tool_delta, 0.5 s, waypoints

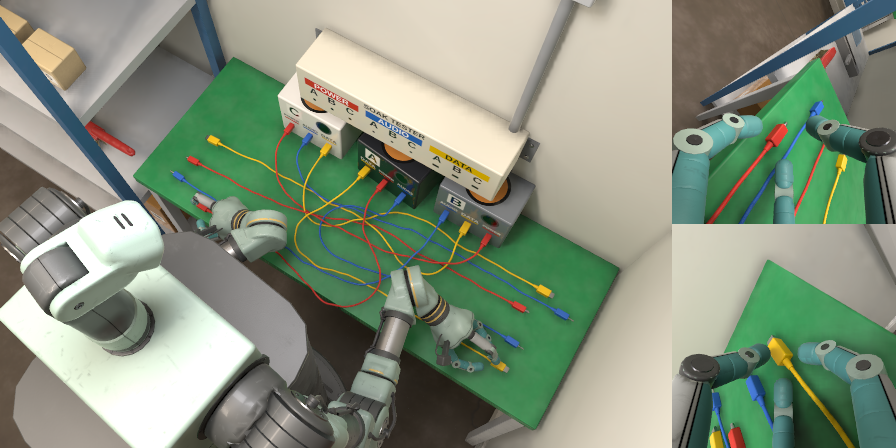R 263 1351 252, 69 56 -46, -46 83 31, 30, tips 0 -22 147, 20 11 147, -21 11 146. L -340 1326 579, -68 57 45, -48 -82 32, 44, tips 0 30 147, 26 -15 147, -26 -15 147. Base. Camera 1372, -3 93 38, 100 3 0

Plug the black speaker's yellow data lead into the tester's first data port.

R499508512500499499483t500510500i492496500m507497501 L500501501500499500501t500500500i500500500m500500500 B500500500
